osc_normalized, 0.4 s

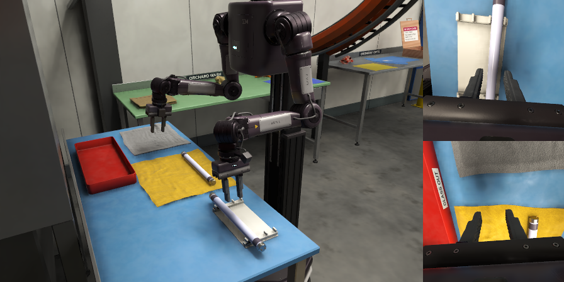R 430 -265 139, 14 -6 -99, -99 -1 -14, 40. L 399 374 115, 0 17 -98, 100 -1 0, 35. Base. Camera 857 1140 677, -42 -82 -39, -89 46 -3

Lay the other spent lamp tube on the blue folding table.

[0.000, 0.000, 0.000, 0.000, 0.000, 0.000, 0.28, 0.008, 0.020, -0.149, -0.146, 0.000, 0.000, 0.13, 0.000, 0.000, 0.000]
